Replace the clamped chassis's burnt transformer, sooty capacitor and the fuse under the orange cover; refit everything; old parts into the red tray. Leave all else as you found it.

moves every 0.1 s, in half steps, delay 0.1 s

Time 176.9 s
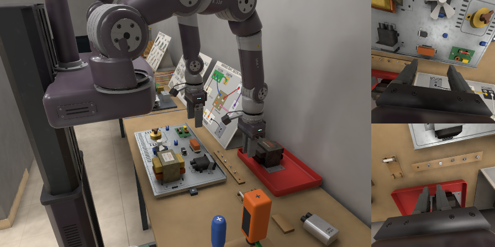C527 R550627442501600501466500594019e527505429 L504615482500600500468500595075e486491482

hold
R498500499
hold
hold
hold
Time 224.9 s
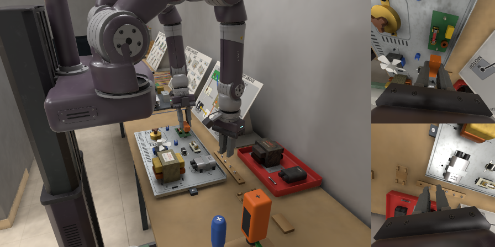C527 R530621435500600499422500562018e520495430 L496625490509594468595501531022e474503503

R512498488502428501500e502502492 L535508423499502497500e528512447
R512496488502426501500e505498494 L529512436e526514455
R513498486502426501500 L518524462
R512498488501430503500 L506532483
R511498492499440502500 L501528494
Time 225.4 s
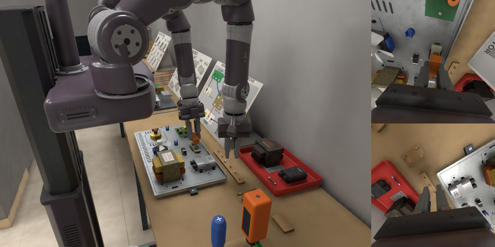C527 R533621431500600500400500497018e525495427 L504630473510594468595501530022e481508490

R508498493500452500500 L500518500
R503498495500472500500 L497508501
Re464508478
Re461508479
Re462508477
hold
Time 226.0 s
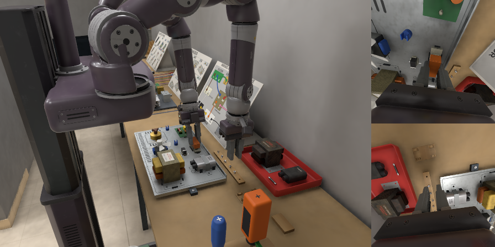C527 R535621430499600500405499467018e528495426 L504634473510594467595500530022e481512489

hold
L499498502500498500500
hold
L499502502
L497506501
L498510499
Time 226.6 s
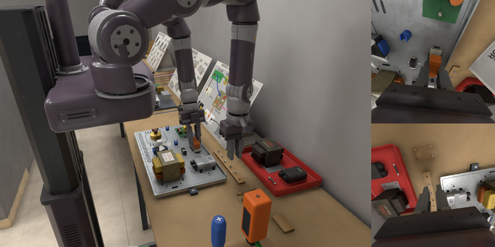C527 R535621430499600500405499468018e528495426 L504635474510594467595500531022e481513490

L498512499
hold
hold
hold
L498508499
L498514499
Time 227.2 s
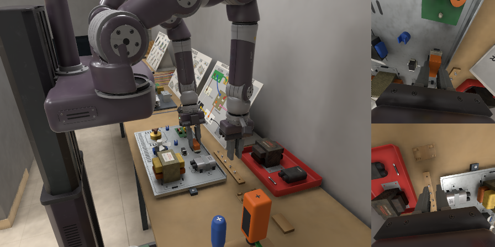C527 R535621430499600500405499468018e528495426 L504636474510594467595500531022e482515490

L498518499
L500522500
L498524499
hold
hold
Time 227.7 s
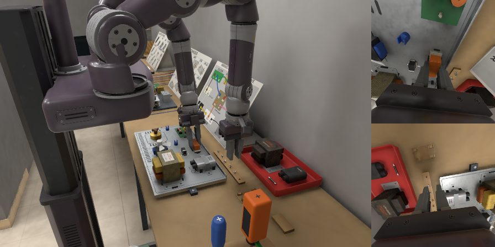C527 R534621430500600500405500468018e528495426 L504637473511594467595500531022e482516490

hold
L498516499
L498510499
L498504499
L498498499
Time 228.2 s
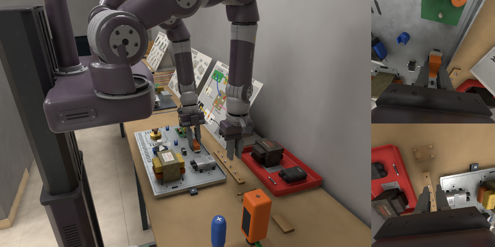C527 R535621430500600500405499468018e528495426 L504637473511594467595500531022e481515490

L498496499
L498494499
hold
hold
hold
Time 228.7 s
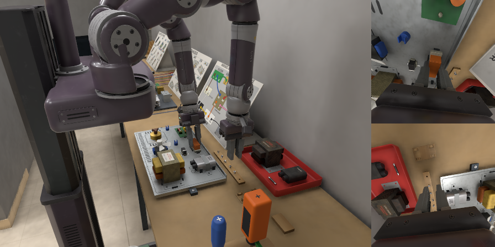C527 R535621430499600500405499468018e528495426 L504636473510594468595500531022e481515490

hold
hold
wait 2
L497498501
hold
hold
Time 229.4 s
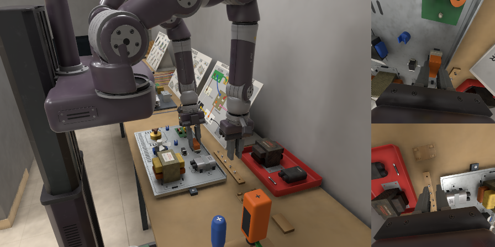C527 R535621430499600500405499468018e528495426 L504636474510594467595500531022e481514490

L498494499
L498486499
L498480499
L498482499
L496496498
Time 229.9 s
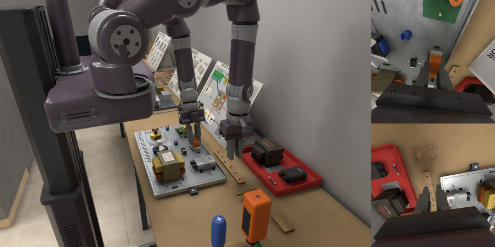C527 R535621430499600500405499468018e528495426 L504633474511594468595500531022e481512490

L498508499
hold
hold
hold
hold
hold
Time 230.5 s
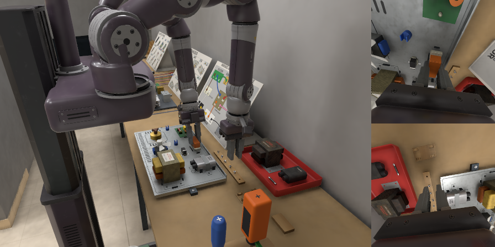C527 R535621430499600500405499468018e528495426 L504634474510594467595500531022e481512490

L498500499
L498502499
L498504499
L498510499
L498512499
L498506499
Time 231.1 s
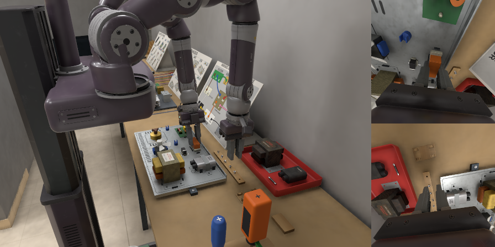C527 R535621430499600500405499468018e528495426 L504636474510594467595500531022e481514490

hold
L498500499
hold
hold
L498506499
L498514499
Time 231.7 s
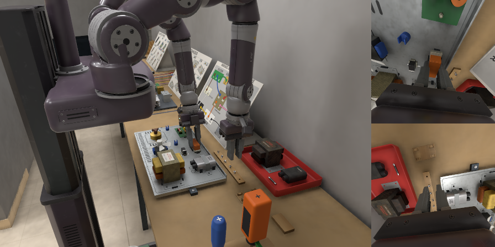C527 R535621430499600500405499468018e528495426 L504637473511594467595500531022e481515490

L498520499
L498524499
L497526501502498501500
hold
hold
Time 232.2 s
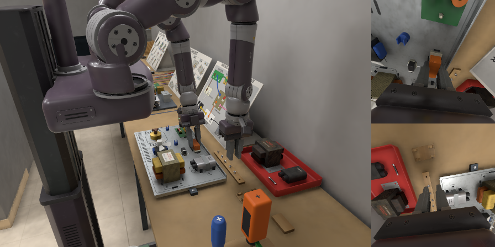C527 R534621430500600500405500468018e528495426 L504637474511594467595500531022e481516490

hold
L498518499
L498510499
L498504499
L498498499
L498496499
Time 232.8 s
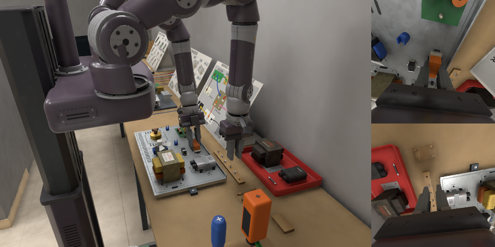C527 R535621430499600500405499468018e528495426 L504637473511594467595500531022e481516490

L498494499
hold
hold
L498494499500500500517
L498496499
